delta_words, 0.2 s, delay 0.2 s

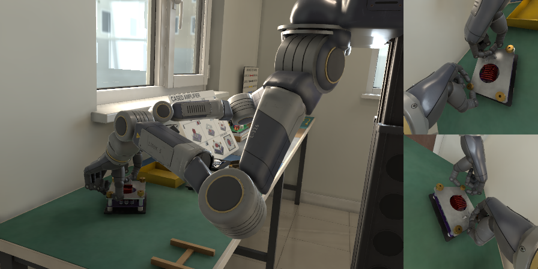R -200 349 909, -7 99 -9, -69 -11 -71, 0, tips 16 42 103, 20 51 105, 7 45 63, -10 43 56, -22 42 51. L -215 346 798, 0 100 0, 77 0 -64, 13, tips 18 -27 106, 17 -67 107, 7 -43 74, -10 -40 66, -21 -39 59. Base. Camera 386, 1 21 98, 100 -5 0

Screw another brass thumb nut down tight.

R right 1 down 16 away 5 tipaway 1 tipright 1t502504500i501494499m500499500r500500500l500500501 L left 1 down 1 away 1 tipaway 0 close 7t500496500i500502500m500500500r500500500l500500500 B500500500
